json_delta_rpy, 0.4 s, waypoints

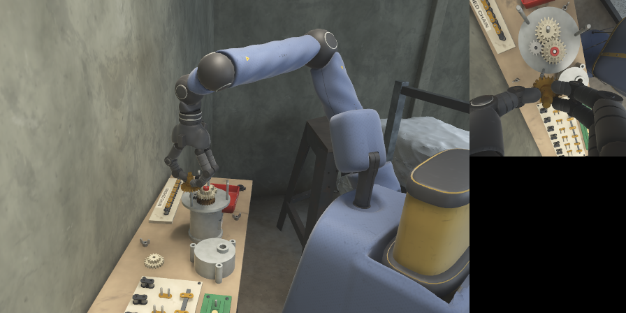R 447 236 228, 1 -1 -100, -94 -34 0, 16, tips 0 -23 159, 15 14 160, -15 18 161. Base. Camera -308 811 695, 66 -65 -38, -69 -72 4

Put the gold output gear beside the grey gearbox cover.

{"arm": {"position": {"x": -27.5, "y": 66.7, "z": -61.9}, "rotation": {"roll": 0.5, "pitch": -0.3, "yaw": -35.0}, "grip": 0.01, "thumb": {"thumb_x": 0.0, "thumb_y": 9.1, "thumb_z": -5.1}, "index": {"index_x": 0.0, "index_y": -6.8, "index_z": -3.9}, "middle": {"middle_x": 0.0, "middle_y": -10.0, "middle_z": -5.0}}}
